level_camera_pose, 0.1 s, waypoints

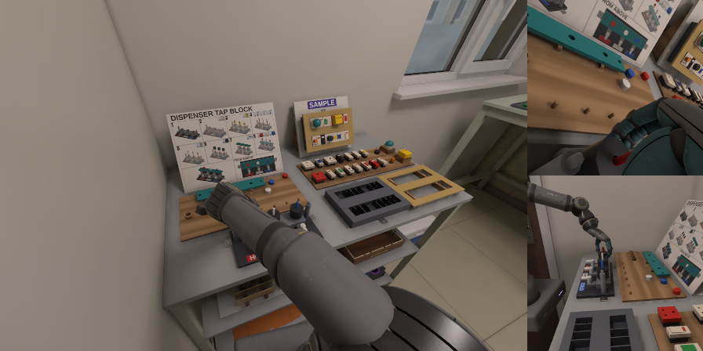R -46 466 374, 0 100 -1, 37 0 93, 35, tips 12 15 104, 18 62 105, 3 63 105. Camera 537, 0 62 79, 100 0 0
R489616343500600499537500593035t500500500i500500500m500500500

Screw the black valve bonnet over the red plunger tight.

R488616344500600501570499571021t501511498i499491498m500494498
